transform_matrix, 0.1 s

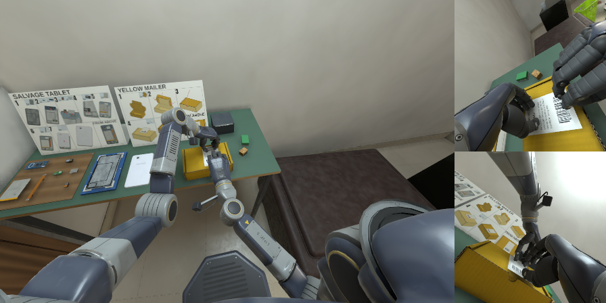R 494 -21 100, 79 7 -61, 61 5 79, 16, tips 15 31 125, 20 62 126, 4 63 125, -13 63 122, -28 64 109. L 590 -24 79, 0 0 -100, -31 95 0, 24, tips 16 -28 124, 21 -66 125, 4 -68 124, -13 -70 122, -28 -72 109. Base. Camera 106 -14 617, 64 -12 -76, -18 -98 0
right matrix: -0.089 0.608 0.789 0.494 0.996 0.053 0.072 -0.021 0.001 0.793 -0.610 0.100; gripper: 0.016; thumb: 0.015 0.031 0.125; index: 0.020 0.062 0.126; middle: 0.004 0.063 0.125; ring: -0.013 0.063 0.122; little: -0.028 0.064 0.109
left matrix: -0.951 -0.310 0.004 0.590 -0.310 0.951 -0.004 -0.024 -0.003 -0.005 -1.000 0.079; gripper: 0.024; thumb: 0.016 -0.028 0.124; index: 0.021 -0.066 0.125; middle: 0.004 -0.068 0.124; ring: -0.013 -0.070 0.122; little: -0.028 -0.072 0.109
base: 0.000 0.000 0.000

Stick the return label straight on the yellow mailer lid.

right matrix: -0.090 0.611 0.786 0.494 0.996 0.053 0.073 -0.022 0.003 0.790 -0.614 0.099; thumb: 0.015 0.031 0.124; middle: 0.004 0.062 0.125; ring: -0.013 0.062 0.122
left matrix: -0.951 -0.310 -0.001 0.590 -0.310 0.951 0.002 -0.022 0.000 0.003 -1.000 0.070; gripper: 0.028; thumb: 0.015 -0.025 0.124; index: 0.021 -0.068 0.125; middle: 0.004 -0.068 0.125; ring: -0.012 -0.070 0.121
